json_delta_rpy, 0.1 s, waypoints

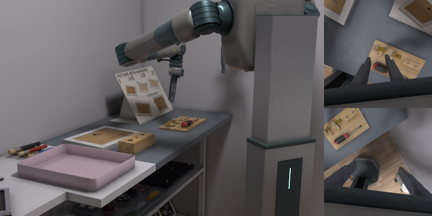R 489 -181 296, 0 0 -100, 0 -100 0, 128. L 570 144 156, 2 11 -99, 94 -33 -1, 44. Base. Camera -1403 1071 580, 89 -40 -21, -40 -91 0

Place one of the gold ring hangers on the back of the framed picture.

{"right": {"position": {"x": 0.1, "y": 0.4, "z": 0.0}}, "left": {"position": {"x": 50.8, "y": -33.4, "z": -50.0}, "rotation": {"roll": 4.0, "pitch": -1.8, "yaw": 43.9}}, "base": {"forward": -0.3, "left": 0.2, "turn_left": 0.0}}
